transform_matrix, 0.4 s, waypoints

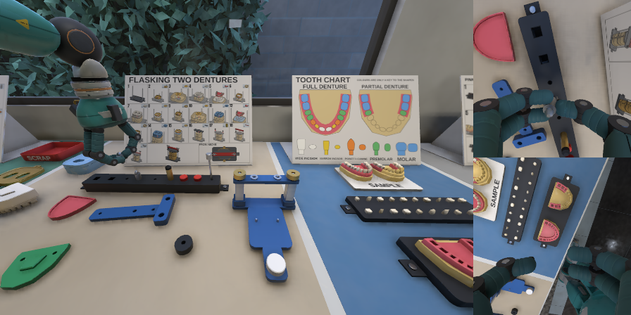R 334 -360 1042, 0 0 -100, -93 -36 0, 34, tips 0 -27 130, 12 25 130, -12 25 131. L 539 281 882, 0 -1 -100, 95 -30 0, 2, tips 0 11 129, 12 -7 130, -12 -9 131. Base. Head 0 28. Camera 200 0 1069, 88 0 -47, 0 -100 0
right matrix: 0.364 -0.931 -0.003 0.334 -0.931 -0.364 -0.003 -0.360 0.001 0.004 -1.000 1.042; gripper: 0.034; thumb: 0.000 -0.027 0.130; index: 0.012 0.025 0.130; middle: -0.012 0.025 0.131
left matrix: 0.300 0.954 0.000 0.539 0.954 -0.300 -0.011 0.281 -0.011 0.003 -1.000 0.882; gripper: 0.002; thumb: 0.000 0.011 0.129; index: 0.012 -0.007 0.130; middle: -0.012 -0.009 0.131
base: 0.000 0.000 0.000
head: 0.000 0.488

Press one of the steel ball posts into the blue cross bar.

right matrix: 0.364 -0.931 -0.004 0.334 -0.931 -0.364 -0.003 -0.360 0.001 0.004 -1.000 1.041; gripper: 0.035; thumb: 0.000 -0.026 0.130
left matrix: 0.096 0.995 -0.006 0.517 0.995 -0.096 -0.013 0.194 -0.013 -0.004 -1.000 0.936; gripper: 0.000; thumb: 0.000 0.008 0.128; index: 0.012 -0.005 0.129; middle: -0.012 -0.004 0.128
